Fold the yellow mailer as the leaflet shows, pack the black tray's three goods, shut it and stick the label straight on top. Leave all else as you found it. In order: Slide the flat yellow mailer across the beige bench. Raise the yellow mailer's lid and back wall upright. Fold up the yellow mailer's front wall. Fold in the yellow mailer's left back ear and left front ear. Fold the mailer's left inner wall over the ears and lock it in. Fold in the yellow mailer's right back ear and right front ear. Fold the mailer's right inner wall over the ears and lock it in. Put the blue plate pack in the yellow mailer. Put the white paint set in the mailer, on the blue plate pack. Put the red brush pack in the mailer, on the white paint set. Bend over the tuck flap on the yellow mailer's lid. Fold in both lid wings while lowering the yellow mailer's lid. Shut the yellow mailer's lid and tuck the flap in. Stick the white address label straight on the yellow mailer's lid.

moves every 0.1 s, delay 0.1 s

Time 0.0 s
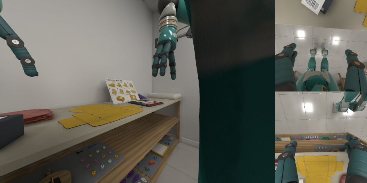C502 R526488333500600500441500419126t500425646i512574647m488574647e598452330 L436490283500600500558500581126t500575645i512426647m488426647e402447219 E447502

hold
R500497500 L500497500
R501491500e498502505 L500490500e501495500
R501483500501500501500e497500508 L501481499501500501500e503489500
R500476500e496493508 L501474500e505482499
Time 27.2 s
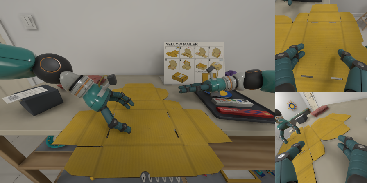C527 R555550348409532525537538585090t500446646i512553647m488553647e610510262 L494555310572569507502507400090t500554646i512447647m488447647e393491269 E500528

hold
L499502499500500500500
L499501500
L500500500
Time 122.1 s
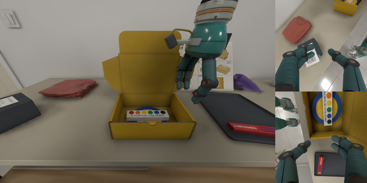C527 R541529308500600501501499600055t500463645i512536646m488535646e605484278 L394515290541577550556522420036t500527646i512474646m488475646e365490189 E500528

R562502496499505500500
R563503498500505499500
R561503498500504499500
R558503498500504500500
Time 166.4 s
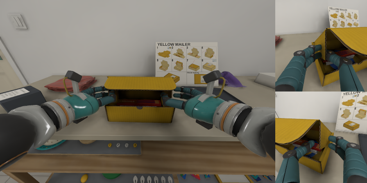C527 R530540319461522589592500540037t500473645i512527646m488527646e613534223 L476539323535517592593499464000t500510645i512495646m488496645e405543217 E500528

R512497479489480491500
R515496483489478490500
R515495488490479490500
R514495492492480490500
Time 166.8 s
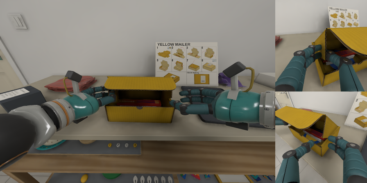C527 R535539309442541571577497564036t500473646i512526647m488526646e633507230 L476539323535518592593499464000t500510645i512495646m488496645e405543217 E500528

R512494495493482490500
R509492498495485492500e501442520
R505491500497488493500e497456516
R502492499498490494500e494462516
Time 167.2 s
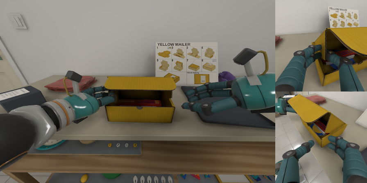C527 R540537306433556550557495582036t500473646i512526647m488526646e638476240 L476539323535518592593499464000t500510645i512495646m488496645e405543217 E500528

R502492500498490494500e492465515
R502492501497490494500e493469512
R500488501498489492500e493476510
R495480501498484489500e493488510
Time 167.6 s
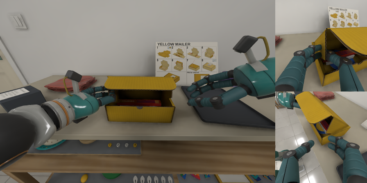C527 R542533306432563538543493590036t500473646i512526647m488526646e635461246 L476539323535518592593499464000t500510645i512495646m488496645e405543217 E500528

R490472501498479487500
R480469502498479487500
R471471505498482488500
R463477508499487491500
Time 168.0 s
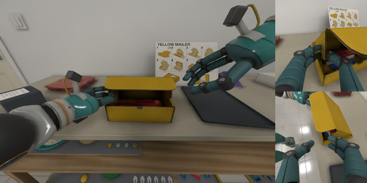C527 R537522307437576518516490598036t500473646i512526647m488526646e630456253 L476539323535518592593500465000t500510645i512495646m488496645e405543217 E500528

R458486510500492495500
R454493511500496497500
R452498511e463498535
R454502511e464499530
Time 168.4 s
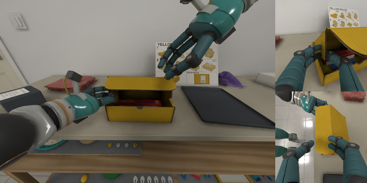C527 R519515310443582509501490600036t500473646i512526647m488526646e616455270 L476539323535518592593499465000t500510645i512495646m488496645e405543217 E500528

R459505511e467502525 Li500526485m500518490
R466509510e471505520
R473512510e476508515
R482512508e483508510
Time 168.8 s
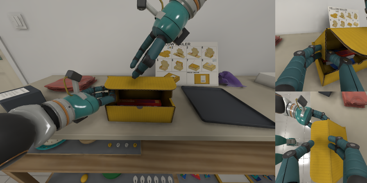C527 R501517315444582508501490600036t500473646i512526647m488526646e601455281 L476539323535518592593499464000t500510645i512495646m488496645e405543217 E500528

R490512506e490507506
R495508503e495504503
L500503500499501501500
hold
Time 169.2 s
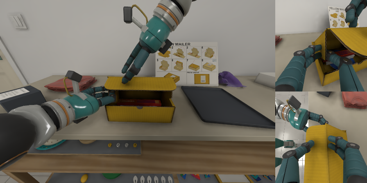C527 R495522318443582509501490599037t500473646i512526647m488527646e595458284 L476539323535518592593499465000t500510645i512495646m488496645e405543217 E500528

hold
L501502501t500482490i500516492m500511494
Rm500498500 Lt500497499i500503499m500502499
L500501500t500501500i500499500m500499500
L500500501t500502500i500497500m500497500
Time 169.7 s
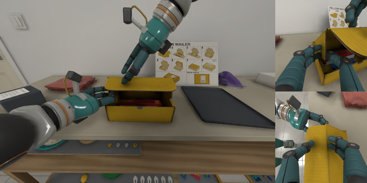C527 R495522318443582509501490599037t500473646i512526647m488527646e595458284 L476539323535518592593500464000t500511645i512495646m488496645e405543217 E500528

L501499501t500503499i500496500m500497500
Rm500498500 Lt500506499i500491500m500491500
Rm500498500 Lt500515500i500480500m500483501
L500499499t500512500i500483500m500483501
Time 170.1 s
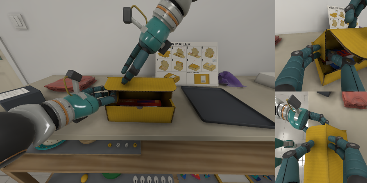C527 R495522318443582509501490599037t500473646i512526647m488527647e595458284 L476539323536519592593500464011t500517645i512488646m488490645e404542218 E500528

L499499493498503501500t500508501
Rm500498500 L498499485496506502500
L493499481493511504500m500497500
L488499479491515505500
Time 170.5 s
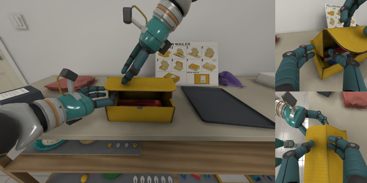C527 R495522318443582509501490599037t500473646i512526647m488526647e595458284 L476539319541523588591500457036t500527646i512474646m488475646e399539218 E500528

Rm500497500 L482498483489518506500i500500501e443439519
L477498488487520506500t500502500i500498501m500498501e448428521
L480497495489516504500t500510500i500490501m500489501e463434519
Rm500497499 L486497500493510502500t500512500i500489500m500488500e479452516
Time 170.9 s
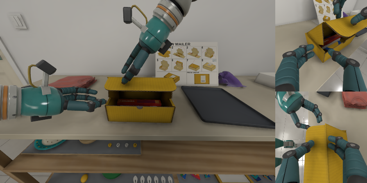C527 R495522318443582509501490599036t500473646i512526647m488526647e595458284 L468538311560541569576498435038t500528646i512473647m488473647e376515225 E500528

L491498502495507501500e487463514
Rm500498499 L491500502496506501500e491465514
L491497502496505501500
Rm500501500 L492499501495505501500
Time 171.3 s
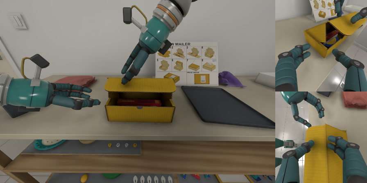C527 R495522317443582509501490599035t500473646i512526647m488524646e595458284 L464538311566547559569494427060t500539646i512462647m488462646e369496231 E500528

L493500501495506500500
L495500500495508500500e501459519
Rm500501500 L492498503496505501500e503458518
L491498504e501475508
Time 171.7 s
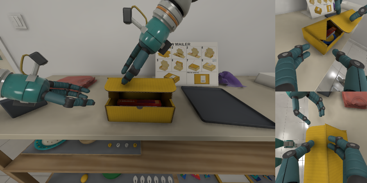C527 R495522317443582509501490599036t500473646i512526647m488525646e595458284 L461538311571551549562489422060t500539646i512462647m488462646e368479238 E500528

Le499501497
Le498515493
R500500500 L500500500e498518491
Le498520491
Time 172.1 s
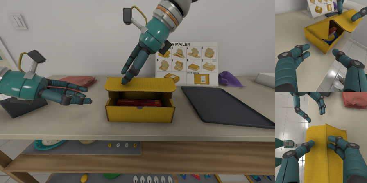C527 R495522318443582509501490599036t500473646i512526647m488526646e595458284 L459537312571552548561489422060t500539646i512462647m488462646e368476238 E500528

Le499520491
Le500521491
Le501522490
Le502524489
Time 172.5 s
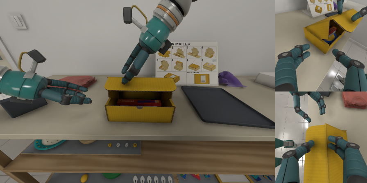C527 R495522318443582509501490599037t500473646i512526647m488526646e595458284 L459537312571552548561489422060t500539646i512462647m488462646e367485234 E500528

Le503525489
Le504526489
Le506528490
L499501502499500500500t500503500i500497500m500497500e507528491
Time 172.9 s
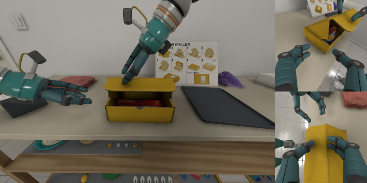C527 R495522318443582509501490599037t500473646i512526647m488527646e595458284 L459537312571552548561489422060t500539646i512462647m488462646e369496229 E500528

L493501513493504499500t500512500i500488500m500488500e511523506
L488499525486509497500t500514500i500485500m500485500e516514525
L494496536483510495500e522509542
Rm500498500 L504496543483507494500
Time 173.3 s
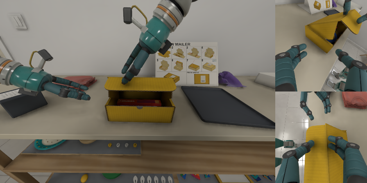C527 R495522318443582509501489599037t500473646i512526647m488527646e595458284 L456537320576555534554476419083t500550646i512451647m488451647e374506232 E500528

Rm500499500 L513500547482504494500
L517499550483501494500t500501500
L519501546484501495500
Rm500499500 L521503540486501496500
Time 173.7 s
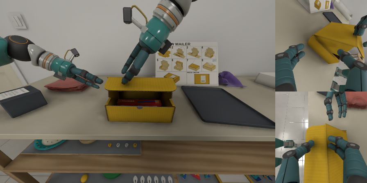C527 R495522318443582509501490599037t500473646i512526647m488527647e595458284 L462536340583553515545450426089t500553646i512447647m488447646e390507257 E500528

L527504532488500496500
L532507523491499498500
Rm500499500 L536509512495499499500
L538510502
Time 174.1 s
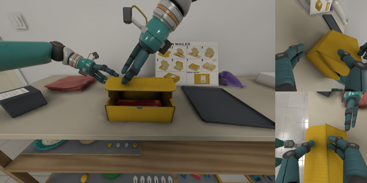C527 R495522318443582509501490599036t500473646i512526647m488526647e595458284 L475538352586550505541436435090t500554646i512447647m488447646e411503275 E500528

L530509495499499500500
Rm500498500 L518505492
L507503494
L502501497
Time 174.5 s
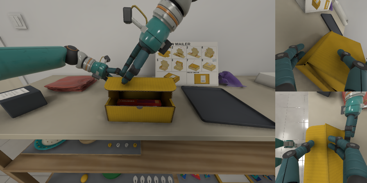C527 R495522318443582509501490599036t500473646i512526647m488526647e595458284 L486541350587550505541435436090t500554646i512447647m488447646e417506276 E500528

hold
hold
R501503499505501500500 L501500497500501500500
R501506499511501500500 L502500495
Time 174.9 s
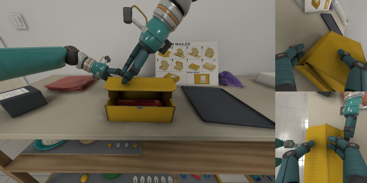C527 R495522318443582510501489599036t500473646i512526647m488526647e595458284 L487541350587550505541435436090t500554646i512447647m488447646e416507275 E500528

R501508499517501499500 L502500496500501500500
R501509499520501499500
R501509501520500500500
R501509504518500500500
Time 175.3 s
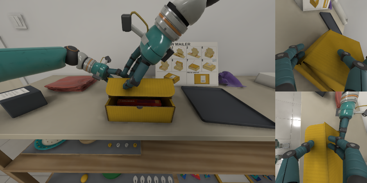C527 R495525318444576532502463593036t500472646i512526647m488525647e597456284 L487541349587550504540435435090t500554646i512447647m488447646e416508275 E500528

R501508508513501500500
R501508510t500501500
R500509511499500499500m500500499
R500510511495500500500t500502500e493494503
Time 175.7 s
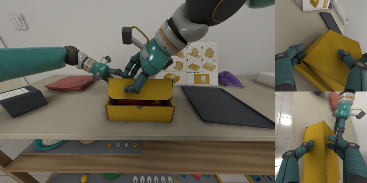C527 R495528320444571542502450587037t500472646i512526647m488525647e598464284 L487541349587550504540435435090t500554646i512447647m488446646e416508275 E500528

R500510509495500500500e494496502
R501511507e497504502
R501514503503501500500m500499500e501515501 Lm500502501
R501516499509501499500t500503499m500499501 Lm500503501
